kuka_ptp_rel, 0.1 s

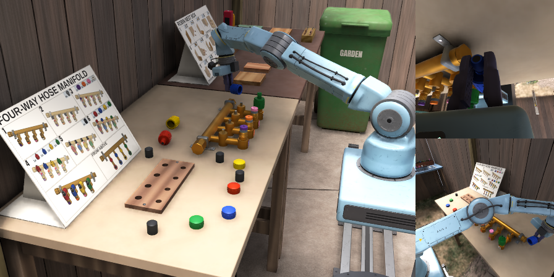R joints 18 70 -46 40 2 118 112, 632 -329 66, -19 15 -97, -31 -95 -9, 14. Torso joints 493. Camera 204 1311 662, 27 -86 -44, -95 -30 0

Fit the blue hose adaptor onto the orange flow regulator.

PTP_REL {A1 0.85, A2 -1.47, A3 3.24, A4 0.20, A5 -5.52, A6 5.81, A7 -10.24}
GRIP(4.5)
